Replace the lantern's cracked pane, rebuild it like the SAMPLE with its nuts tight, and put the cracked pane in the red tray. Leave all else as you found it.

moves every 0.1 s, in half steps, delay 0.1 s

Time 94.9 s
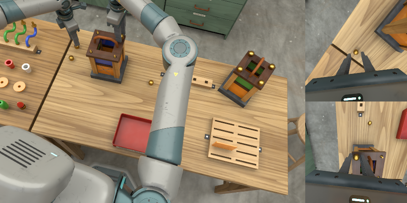C566 R480715421500600500448500414034e531648351 L420753440500600500557500418040e366662378

R501498497500654500500
R500498496500656500500
R500498496500656500500
R503498496502654499500e490486498
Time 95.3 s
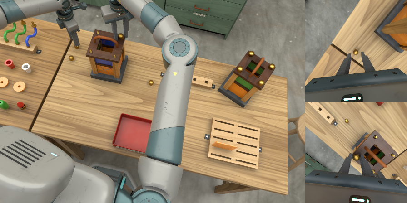C566 R480715421500600500402500481034e530646351 L420753440500600500557500418040e366662378

R503498496500654500500
R503496496500654500500
R501496497500656500500
R503498496500656500500
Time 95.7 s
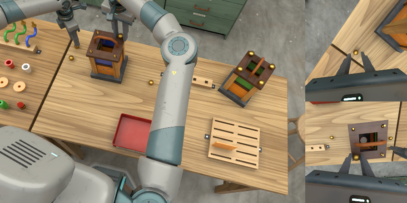C566 R480715421500600500420500560034e530643351 L420753440500600500557500418040e366662378

R501498497500654500500
R503498496500654500500
R501498497500646500500
R503498496500608500500
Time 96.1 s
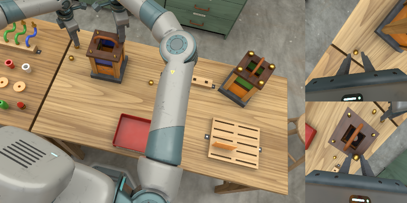C566 R480715421500600500480500598034e529642350 L420753440500600500557500418040e366662378

R503498496500556500466
R501498497500482500500
R501498497500418500500
R501498497500376500500
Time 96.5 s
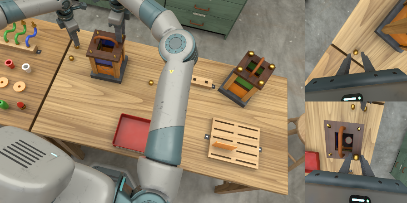C566 R480715421500600500521500598034e529640350 L420753440500600500557500418040e366662378

R502498495500356500500
R502498495500350500500
R502498495500346500500
R503498496500346500500
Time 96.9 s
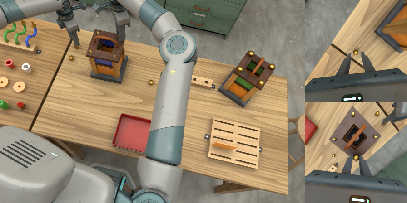C566 R480715421500600500444500583024e530644351 L420753440500600500557500418040e366662378

R503498496500346500500
R503498496500346500500
R503498496500346500500
R503498496500344500500
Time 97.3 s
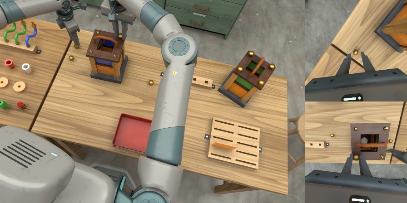C566 R480715421500600500403500524024e530646351 L420753440500600500557500418040e366662378

R503498496500344500500e493512504
R503498496500344500500
R503498496500346500500
R503498496500346500500
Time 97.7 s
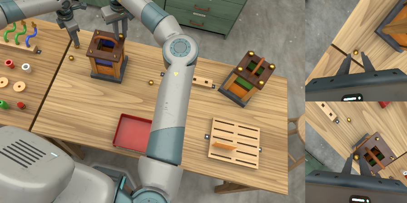C566 R480715421500600500424500436024e531647351 L420753440500600500557500418040e366662378

R503498496500346500500
R503498496500344500500
R501498497502344499500
R501498497502344499500
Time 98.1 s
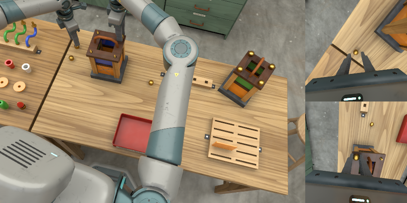C566 R480715421499600500486500401024e531649351 L420753440500600500557500418040e366662378

R501498497502346499500
R501498497502346499500
R503498496502346499500
R503498496500344500500
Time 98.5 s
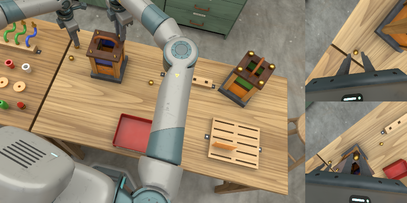C566 R480715421500600500572500430024e531651352 L420753440500600500557500418040e366662378

R503498496500352500500
R501498497500392500500
R501498497502436499500
hold
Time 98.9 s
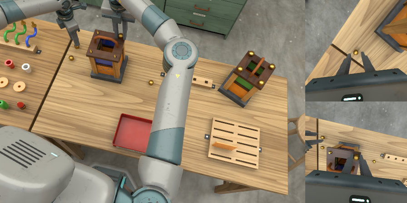C566 R480715421500600500600500495024e531652352 L420753440500600500557500418040e366662378

hold
hold
R503498496500500500500
hold
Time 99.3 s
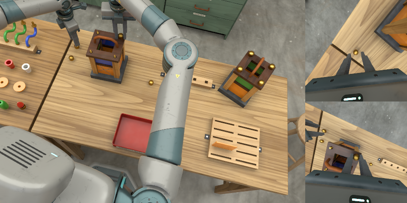C566 R480715421500600500600500503024e531652352 L420753440500600500557500418040e366662378

hold
R501498497500546500510
R501498497500592500500
R501498497500630500500
R501498497500646500500e491490500
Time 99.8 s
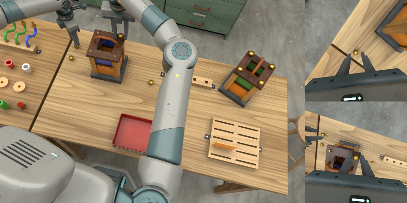C566 R480715421500600500597500475034e531652352 L420753440500600500557500418040e366662378

R503498496500652500500
R503496496500654500500
R503498496500656500500
R503498496500656500500
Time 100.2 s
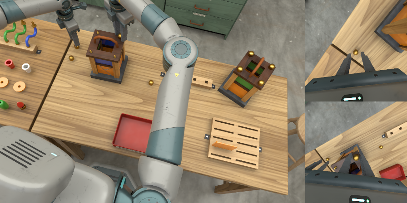C566 R480715421500600500558500418034e531650352 L420753440500600500557500418040e366662378

R501498497500654500500
R501498497500654500500
R500498496500654500500
R500498496502656499500
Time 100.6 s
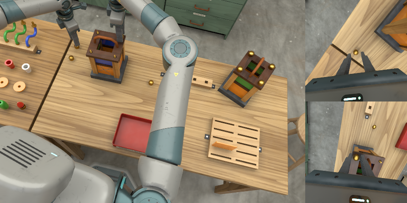C566 R480715421500600499468500405034e531648352 L420753440500600500557500418040e366662378

R503496496502656499500
R503496496502654499500
R503498496501654502500
R501498497501654502500
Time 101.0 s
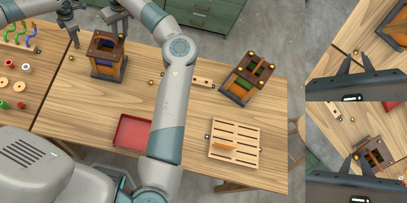C566 R480715421500600500408500461034e531647351 L420753440500600500557500418040e366662378

R501498497501656502500
R503498496500656500500e487486500
R503498496500654500500
R503498496500654500500
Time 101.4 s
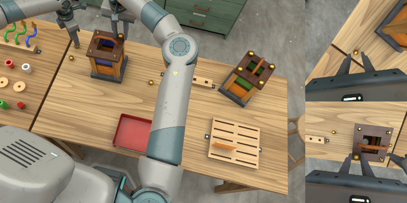C566 R480715421500600500405500533034e531645351 L420753440500600500557500418040e366662378

R501498497500654500500
R503498496500656500500
R501496497500656500500
R503496496500648500500
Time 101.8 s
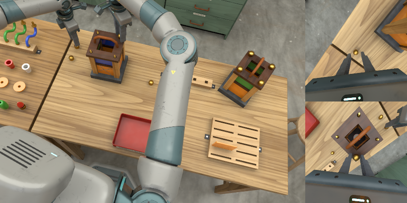C566 R480715421500600500461500592034e529642351 L420753440500600500557500418040e366662378

R500498496500608500500
R503498496500556500466
R501498497500480500500
R503498496500418500500
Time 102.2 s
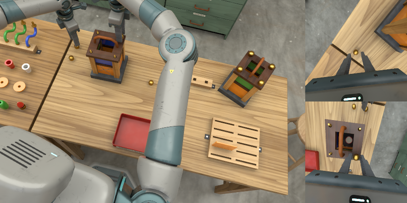C566 R480715421500600500523500597032e529640350 L420753440500600500557500418040e366662378

R503498496500376500500
R503498496500356500500
R503498496500348500500
R503498496500346500500
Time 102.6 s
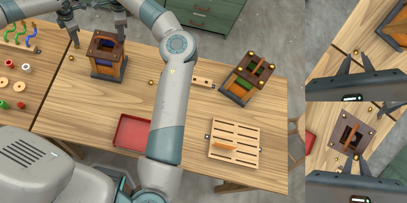C566 R480715421500600500472500596024e529642351 L420753440500600500557500418040e366662378

R503498496500346500500
R503498496500346500500
R503498496500346500500
R501498497500344500500
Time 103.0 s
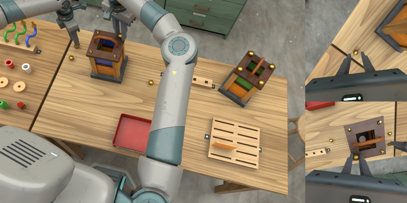C566 R480715421500600500410500544024e530645351 L420753440500600500557500418040e366662378

R501498497500344500500
R503498496500344500500
R503498496500346500500
R502498495500346500500
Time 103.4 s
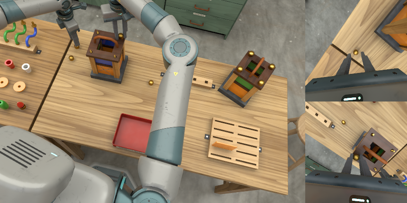C566 R480715421500600500412500453024e531648351 L420753440500600500557500418040e366662378

R502498495500346500500
R503498496500344500500
R503498496500344500500
R503498496500344500500e490506503
